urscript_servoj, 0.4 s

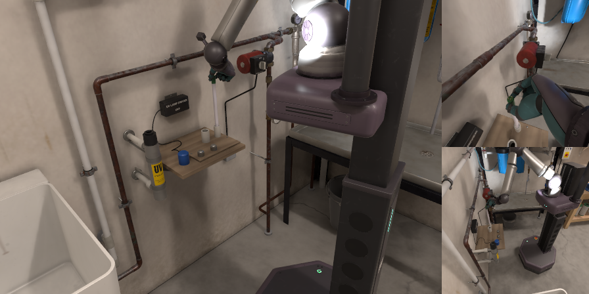R joints 37 57 35 110 58 -66 18, 569 -201 267, 65 -16 -75, -20 -98 3, 1, tips 21 32 124, 21 60 125, 6 36 72, -9 33 67, -20 34 62. Torso joints 856. Base. Camera -236 842 663, 54 -70 -47, -81 -58 -6
servoj([0.6501, 1.0011, 0.6101, 1.9184, 1.0133, -1.1596, 0.3169])
rq_move(253)
set_thumb([0.021, 0.032, 0.124])
set_index([0.021, 0.060, 0.125])
set_middle([0.006, 0.036, 0.072])
set_ring([-0.009, 0.033, 0.067])
set_little([-0.020, 0.034, 0.062])
set_torso([0.856])
set_base([0.000, 0.000, 0.0000])

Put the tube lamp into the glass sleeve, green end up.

servoj([0.6820, 0.8694, 0.6694, 1.9537, 1.1191, -1.1330, 0.2256])
rq_move(255)
set_thumb([0.021, 0.041, 0.122])
set_index([0.020, 0.052, 0.123])
set_middle([0.006, 0.035, 0.073])
set_ring([-0.010, 0.033, 0.066])
set_little([-0.019, 0.034, 0.062])
